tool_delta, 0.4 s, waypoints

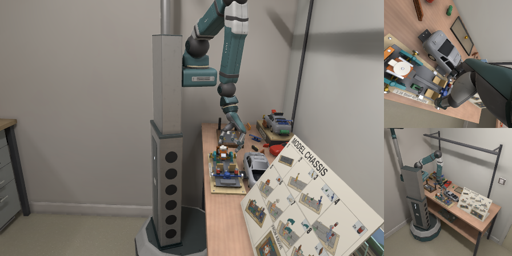R 169 413 1013, -42 87 -26, 89 34 -31, 40, tips 15 9 124, 15 84 125, 7 43 74. Base. Camera 539, 1 32 95, 100 -3 0

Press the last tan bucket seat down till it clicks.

R509500511486503533501t500500500i500501500m500500499 B500500500
